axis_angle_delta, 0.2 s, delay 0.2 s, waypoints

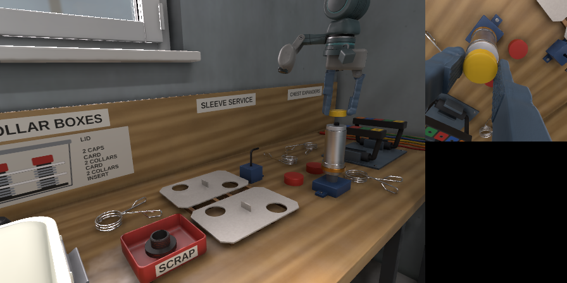R 470 -148 1002, 7 1 -100, 99 10 7, 38. Camera 360 553 1099, 55 -80 -25, -83 -56 -4

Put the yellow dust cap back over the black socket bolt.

position: 0.0 -0.1 -0.5; rotation: 0.98 -0.02 -0.21 0.3; gripper: 0.0
